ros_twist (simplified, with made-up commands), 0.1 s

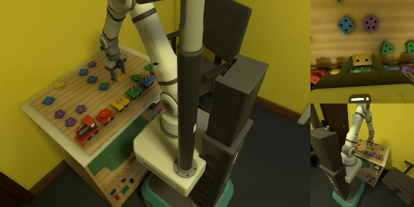R 499 -64 870, 0 -1 -100, 0 -100 1, 55. Base. Camera -268 459 1620, 47 -48 -74, -77 -63 -9

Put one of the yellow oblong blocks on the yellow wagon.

twist: {linear: {x: -0.168, y: 0.176, z: 0.035}, angular: {x: 0.00, y: 0.00, z: 0.00}}
gripper: {position: 0.046}
cmd_vel: {linear: {x: 0.000, y: 0.000}, angular: {z: 0.00}}
